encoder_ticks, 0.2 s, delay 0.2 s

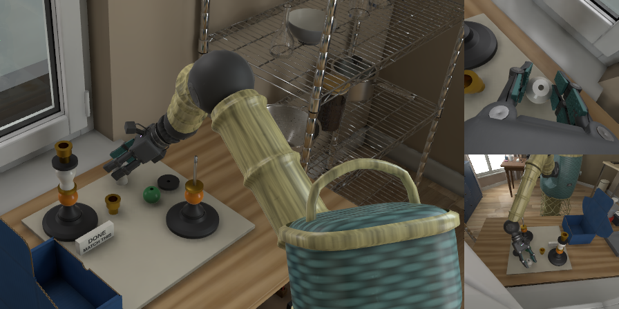R joints 124 20 -30 82 87 -47 62, 884 -618 69, 67 25 -70, 35 -94 0, 44. Torso joints 506. Camera -18 499 1191, 37 -71 -60, -86 -50 7
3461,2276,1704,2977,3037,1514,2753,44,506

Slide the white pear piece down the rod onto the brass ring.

3484,2271,1690,2991,3026,1506,2762,35,506
